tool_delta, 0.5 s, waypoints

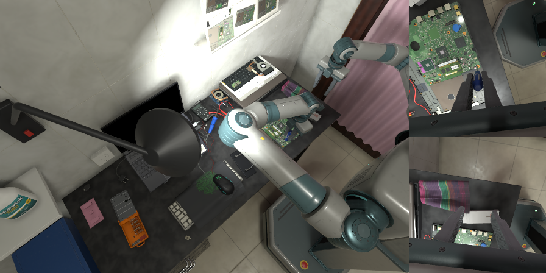R 545 984 785, 0 100 0, 64 0 -77, 60. L 348 1013 533, 0 100 0, 46 0 -89, 19. Base. Camera 1131, -5 88 47, 100 5 0

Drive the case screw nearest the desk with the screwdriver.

R500500500 L499502503500500641481 B500500500
